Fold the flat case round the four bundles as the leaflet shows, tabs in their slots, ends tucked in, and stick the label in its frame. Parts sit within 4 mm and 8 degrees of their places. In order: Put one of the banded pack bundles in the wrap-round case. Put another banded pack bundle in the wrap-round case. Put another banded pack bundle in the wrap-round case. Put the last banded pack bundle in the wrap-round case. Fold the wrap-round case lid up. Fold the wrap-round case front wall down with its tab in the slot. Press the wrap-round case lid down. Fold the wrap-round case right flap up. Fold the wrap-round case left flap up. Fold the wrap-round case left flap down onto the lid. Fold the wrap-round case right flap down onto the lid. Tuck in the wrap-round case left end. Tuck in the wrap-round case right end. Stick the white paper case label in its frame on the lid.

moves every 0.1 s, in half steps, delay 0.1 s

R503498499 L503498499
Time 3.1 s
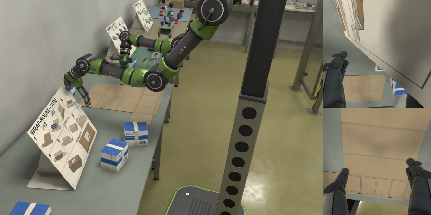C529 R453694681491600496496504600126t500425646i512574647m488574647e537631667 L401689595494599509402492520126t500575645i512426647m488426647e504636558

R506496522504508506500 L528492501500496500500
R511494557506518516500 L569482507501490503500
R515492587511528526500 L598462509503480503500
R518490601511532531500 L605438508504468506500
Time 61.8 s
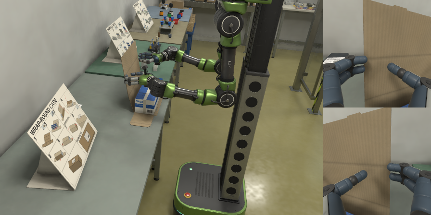C529 R472675713402510486486502599041t500471630i512528630m488532631e605677710 L461675645411510545545497589042t500529629i512472631m488468631e588677604

R390556503488496451500 L394558531495504450500m500527488
R399568503488496451500m500471487 L402568530495504450500m500528488
R406576501488496451500 L410576529495504450500
R415586505488494451500m500471486 L418586524495504450500m500528488
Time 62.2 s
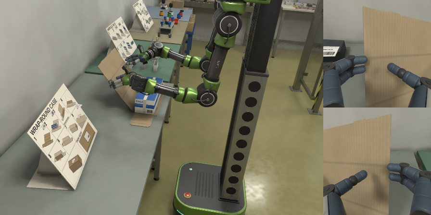C529 R450687717410540483487513598041t500471630i512528630m488530631e578675719 L439687648420539545544487589041t500529629i512472631m488470630e560675605

R427590508487494453500 L427590514497506451500
R447570517487496453500m500472487 L445570501496504453500m500527488
R471544522489498454500 L462546486496502453500
R486524529490498452500 L475524476494502452500
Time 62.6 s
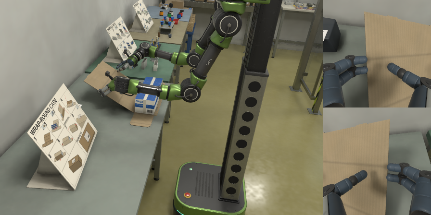C529 R439701721424562479490522597036t500471630i512528630m488521627e561668725 L427701648435561544540478589037t500529629i512472631m488479627e541669605

R496516531491500455500m500484492 L484516471495500455500m500515493
R499510523494500467500m500491496 L490510476496500468500m500508497
Rm500502502 Lm500497503
Rm500517509 Lm500483509
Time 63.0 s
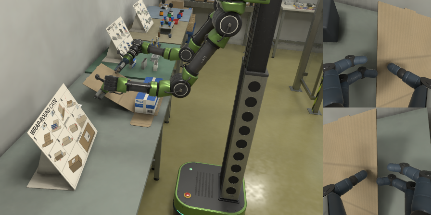C529 R437705726440576475495528596028t500471630i512528630m488504620e552663729 L424705644451576543535472589029t500529629i512472631m488495620e532664604

Rm500521510 Lm500480509
Rm500518507 Lm500483506
hold
hold
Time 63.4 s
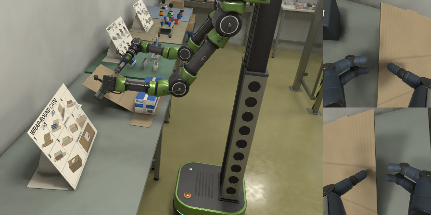C529 R438705726441577475496528596038t500471630i512528630m488525630e551663729 L424705643452576543535472589039t500529629i512472631m488475630e531664604

hold
hold
L503496499
hold
hold
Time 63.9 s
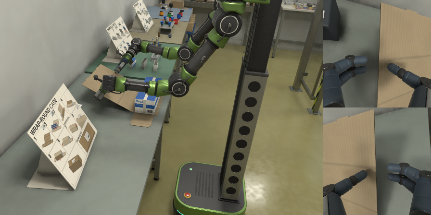C529 R437705726441577475496528596039t500471630i512528630m488528630e551663729 L424705643452576543535472589040t500529629i512472631m488472630e531664604

hold
L520498458492496499500
L537498418486492496500
L554500388482488497500
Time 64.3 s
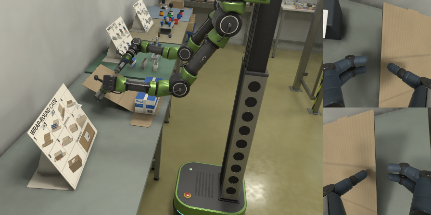C529 R437705726441577475496528596039t500471630i512528630m488528630e551663729 L426705638452578539533475591040t500529629i512472631m488472630e534666602

L564504386482488497500
L580510397481488498500
R500496500497500501500 L595518414479488498500
R486488503491494501500 L612526441479488498500
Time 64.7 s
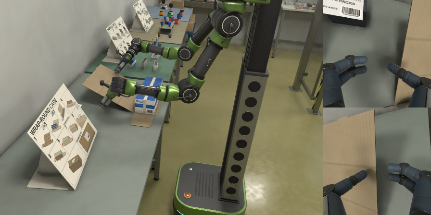C529 R437705726441577475495528596039t500471630i512528630m488528630e551663729 L439706619450583527526484595040t500529629i512472631m488472630e547672599

R471476503482488501500 L622532463479488498500
R459468504475482502500 L628536480479488498500
R456470505474480504500 L629538487480488500500
R459486504476484505500 L628538491480488500500
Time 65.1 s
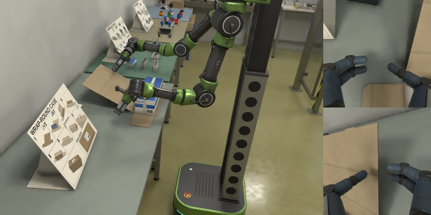C529 R431701726443572460487539591039t500471630i512528630m488528630e541655734 L460712614450585513519496598040t500529629i512472631m488472630e570677602

R463502500481488505500 L625540492480488500500
R476508481488492503500 L614552492483490499500
R484504461 L601564493485490500500
R491502444 L568560494
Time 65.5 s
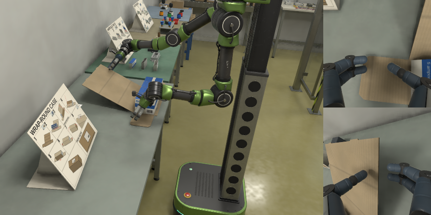C529 R426701725444567451481547586039t500471630i512528630m488528630e531644738 L478719613449586502513505599040t500529629i512472631m488472630e587677605

R495494439 L536546496
R511466455498498506500 L512526498
R531434472495494513500 L503514499
R549408486492492514500 Lt500500501
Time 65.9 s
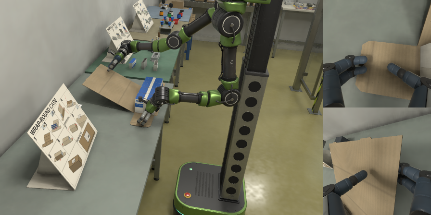C529 R426698716444566450479547586039t500471630i512528630m488528630e532647734 L484726612449586498511508599040t500529629i512472631m488472630e596675606

R557398489490492509500 Lt500500501m500500501
R551396491490494502500
R540398493494496498500
R534402493 Lt500500502m500501502
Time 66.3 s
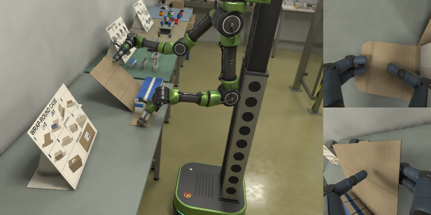C529 R435679714443561445474551582040t500471630i512528630m488528631e544658731 L484726612449586498511508599040t500529629i512472631m488472630e596675606

R534404493499498497500
R539406490497498497500
R545406491498500495500
R561412489499500493500
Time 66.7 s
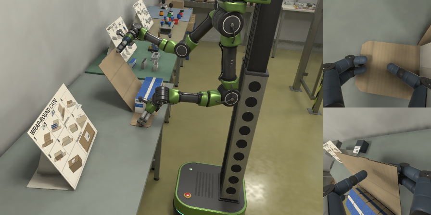C529 R441663713445561444475552582040t500471630i512528630m488528631e546660731 L484726612449586499511508599040t500529629i512472631m488472630e596676606

R584420486499500493500
R606430480498498490500 Lt500501502m500501502
R620440477498498490500
R620452477498500488500
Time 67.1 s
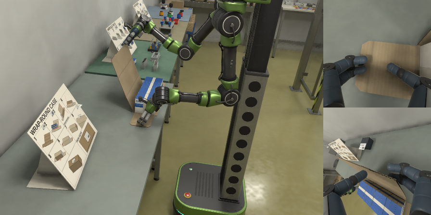C529 R455652711447563443477553581040t500471630i512528630m488529631e552663730 L484726612449586499511508599040t500529629i512472631m488472630e596676606

R613466479499500491500m500499499
R606476480501500494500m500498499
R602484480502500494500
R600492479502500494500 Lt500501501
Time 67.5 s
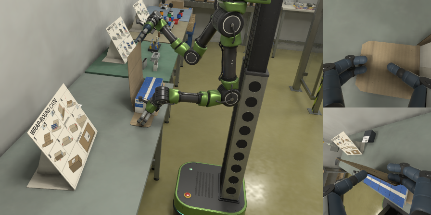C529 R477646708450566444480554582040t500471630i512528630m488528631e565670727 L484726612449586499511508599040t500529630i512472631m488472631e596676606

R602498480502500494500
R596502480502500494500
R586506482501500492500
R577510483498500488500 L503512499
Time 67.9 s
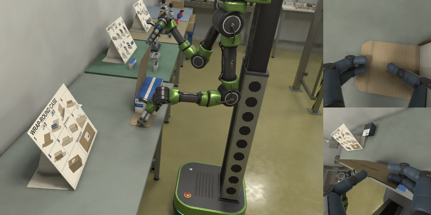C529 R493646705452568445482553583040t500471630i512528630m488528631e576674723 L484726612449586498511508599040t500529630i512472631m488472631e596676606

R574514484498500488500
R572518485497500488500
R572522485498500488500 Lm500500501
R575532482500500485500
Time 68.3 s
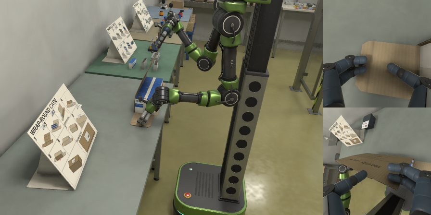C529 R504649703456570445486556582040t500471630i512528630m488528630e583676720 L484726612449586498511508599040t500529630i512472631m488472631e596676606

R579542477501500483500
R583554474502502481500m500498500
R583566474502502479500
R578576474502502479500
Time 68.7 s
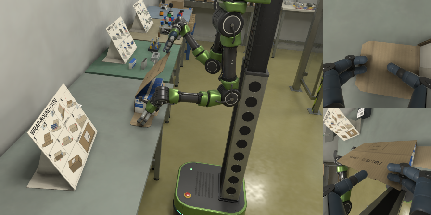C529 R519658699463575445492556582039t500471630i512528630m488527630e599677712 L484726612449586498511508599040t500529630i512472631m488472631e596676606

R571584476502502479500
R561588469506502481500
R551592456514504487500
R539596445521506492500m500501500
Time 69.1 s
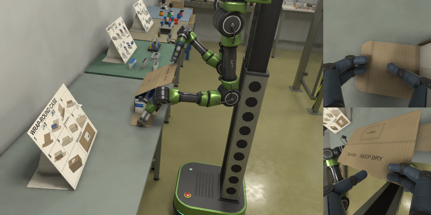C529 R529671695471580447499555584039t500471630i512528630m488526630e612676706 L484726612449586498511508599040t500529630i512472631m488472631e596676606

R529598441526508494500
R521596441527508498500 L494488499499502493500
R513588445527508507500m500501500 L479446504498504484500
R506582446524506515500 L454410511499508478500
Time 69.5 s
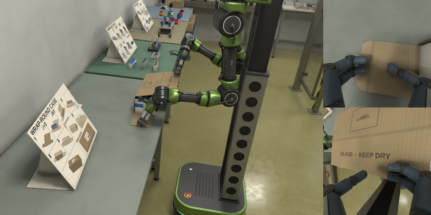C529 R535689684471588463504540592039t500471630i512528630m488528630e633670706 L483723612452588499512508599041t500530630i512472631m488472631e593676606

R501576451524506519500 L430392520500510474500t500500499m500500499
R497576451522508520500m500500501 L413402531501510472500t500499499
R492576453522508520500 L398418541502510470500
R488568456521508518500 L403438561502512470500
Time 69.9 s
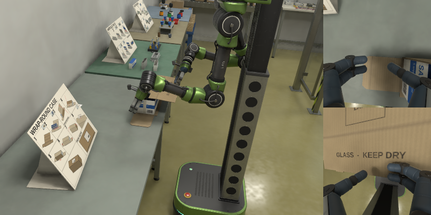C529 R534703676461589477504526596040t500471630i512528630m488528631e641666720 L470707617466594501519505598040t500529630i512472631m488472631e568676603

R487550464515506515500 L419456588502512470500
R488536471511506511500 L453474610501512472500
R490528476509504510500 L488490625503512473500
R492526477507504509500 L517504629503512473500
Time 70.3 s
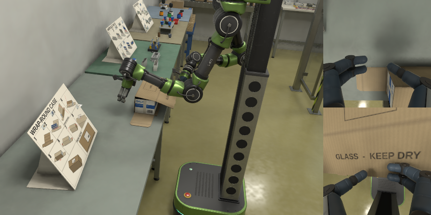C529 R532710671454588487506518598040t500471630i512528630m488528630e638666730 L459702634483599504526501596040t500529630i512472631m488472631e547671607

R490524476507504509500 L532512631505510474500
R488524477508504508500m500501501 L536514630505510472500
R486524477508504508500 L536516630505512472500
R489520480506504507500 L536516630507512473500
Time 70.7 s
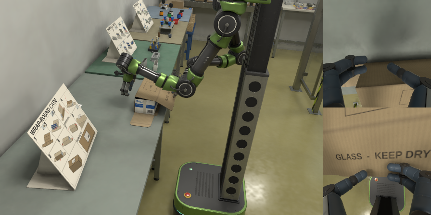C529 R530714668449586493508513599040t500471630i512528630m488528630e633668734 L465704657500600506532494595040t500529630i512472631m488472631e540668614

R493512486 L536516630507512473500
R492508488501504498500 L541514604507508479500
R488510482501510487500i500500501 L544506560504506486500
R480514474500516478500 L544502519502502494500
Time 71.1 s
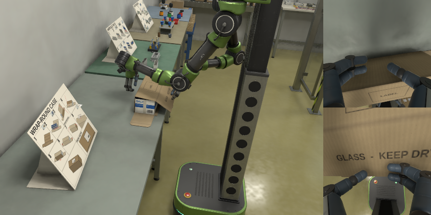C529 R528716666449586496511511599040t500471630i512528629m488529631e630669735 L472707675514599509536487592040t500529630i512472631m488472631e537665621

R477516468500520474500m500499500 L540500497
R470516474499518471500i500500502 L527500492
R461512485498512473500 L516500494
R453506498496504479500i500500503
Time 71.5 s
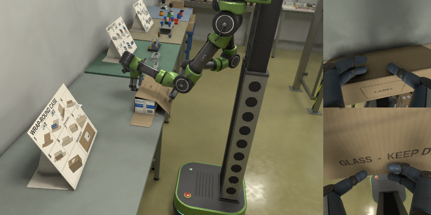C529 R525719662463593501523508597040t500471630i512528630m488528631e620673728 L477707675515598509536486592040t500529630i512472631m488472631e541667620

R453498504
R456492505
R464490504
R470492505
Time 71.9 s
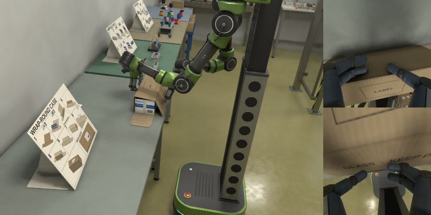C529 R519719663468595500524508597039t500471630i512527631m488528631e616675723 L476707675515598509535486593039t500529630i512472631m488472631e541667620

Ri500501501
Lt500501500
R494496499
hold
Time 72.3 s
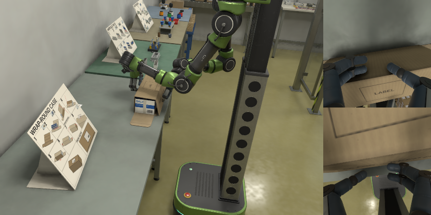C529 R516718663468595500523508597039t500471630i512527631m488528631e614675721 L477707675515598509535486593040t500529630i512472631m488472631e541667620

hold
Ri500501501
R496496500
R493490501 L507500499
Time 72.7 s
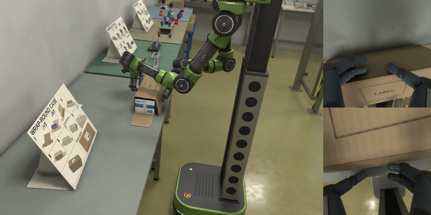C529 R516718663468595500524508597039t500471630i512528631m488528631e614675721 L477707675515598509535486593040t500529629i512472631m488472631e541667620

R490482502500500500500i500502501 L509500499
R488472502 Lt500501500
R491466501
R493464501
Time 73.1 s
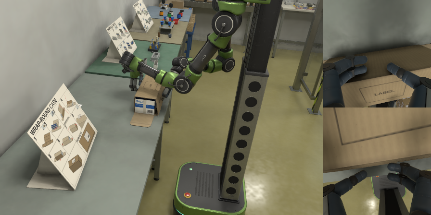C529 R515715664468595500524508597040t500471630i512529631m488528631e613676721 L477707675515598509535486593040t500529629i512472631m488472631e541668620

R493464501
R488470502i500499500 Lt500502500
R487480501
R488496502i500499499
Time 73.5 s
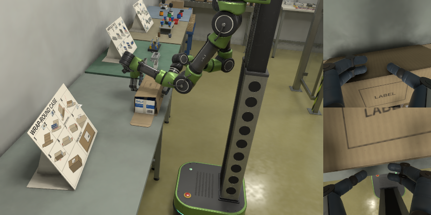C529 R514710664468595500524508597040t500471630i512529631m488528631e611676720 L477707675515598509535486593040t500529629i512472631m488472631e541668620

R491508501
R496520500i500498499 Lt500502501
R496526498
R496528498
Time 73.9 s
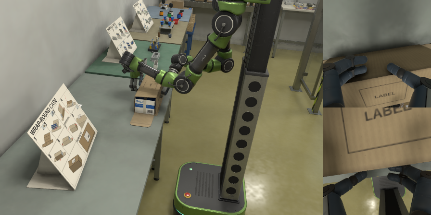C529 R513713664468595500524508597040t500471630i512529630m488528631e611676720 L477707675515598509535486592040t500529629i512472631m488472631e541668620

R494526499
R493524501i500498501
R490520502
R493514501i500500503 Lt500502501
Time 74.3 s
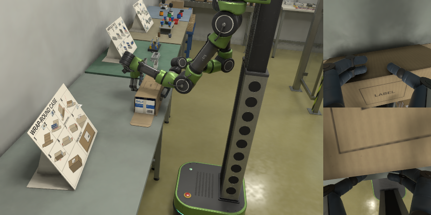C529 R513717664468595500524508597039t500471630i512526628m488528631e612676720 L477707675515598509535486592040t500529629i512472631m488472631e541668620

R496512500i500501503
R501508498i500502503 L503500499
R503508499
R505506498i500503503 L502500501
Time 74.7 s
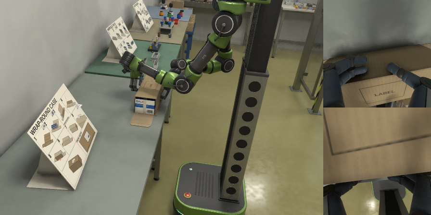C529 R513719664468595500524508597039t500471630i512526631m488528631e612676720 L477707675515598509535486592040t500529630i512472631m488472631e541668620

R507506499 L500500500
R512506498i500502501 L497500501
R516502498i500500499 L496498500
R535488495i500499498 L496498500
